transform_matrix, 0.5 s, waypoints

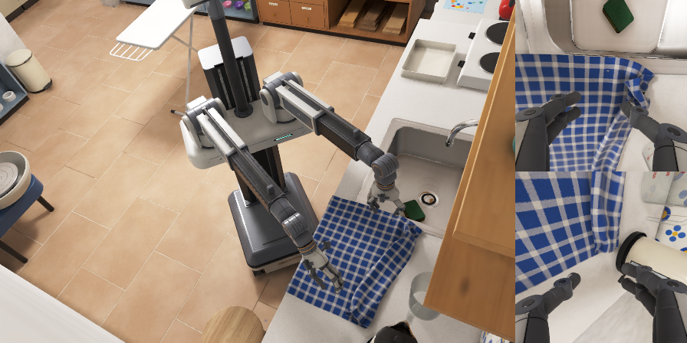R 845 50 1023, 65 19 -74, 56 54 63, 55, tips 0 -37 145, 12 35 147, -12 35 147. L 652 347 1022, 10 4 -99, 71 70 10, 54, tips 0 36 145, 12 -35 147, -12 -35 147. Camera 1329 -107 2336, -62 4 -78, 28 94 -17
right matrix: -0.524 0.556 0.645 0.845 0.817 0.544 0.194 0.050 -0.243 0.629 -0.739 1.023; gripper: 0.055; thumb: 0.000 -0.037 0.145; index: 0.012 0.035 0.147; middle: -0.012 0.035 0.147
left matrix: -0.702 0.705 0.101 0.652 0.711 0.702 0.039 0.347 -0.044 0.099 -0.994 1.022; gripper: 0.054; thumb: 0.000 0.036 0.145; index: 0.012 -0.035 0.147; middle: -0.012 -0.035 0.147

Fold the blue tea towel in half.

right matrix: -0.674 0.700 0.234 0.777 0.728 0.683 0.053 -0.036 -0.122 0.206 -0.971 0.990; thumb: 0.000 -0.037 0.146; index: 0.012 0.036 0.147; middle: -0.012 0.036 0.146
left matrix: -0.705 0.709 0.003 0.516 0.709 0.705 0.005 0.246 0.001 0.006 -1.000 0.991; thumb: 0.000 0.037 0.145
